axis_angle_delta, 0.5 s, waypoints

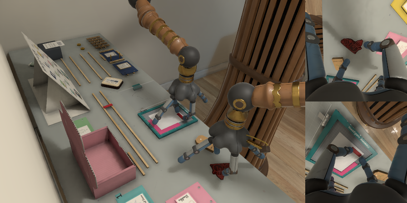R 432 23 32, 0 0 -100, -3 100 0, 34, tips 0 -27 179, 143 0 160, 0 27 179, -143 0 160. L 484 324 60, 0 0 -100, 43 90 0, 71, tips 0 45 179, 144 0 160, 0 -45 179, -146 0 158. Base. Camera 988 649 744, -42 -66 -62, -86 52 3

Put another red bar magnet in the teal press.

right position: 0.3 -0.4 1.3; rotation: -0.05 0.05 -1.00 1.2; gripper: 4.8; thumb: 0.0 -0.7 0.0; index: 0.3 0.0 -0.3; middle: 0.0 0.7 0.0; ring: -0.3 0.0 -0.3
left position: 0.0 0.0 0.0; gripper: 7.1; thumb: 0.0 0.0 0.1; index: 0.4 0.0 -0.3; middle: 0.0 0.0 0.0; ring: 0.0 0.0 0.0
base: 0.0 0.0 0.0
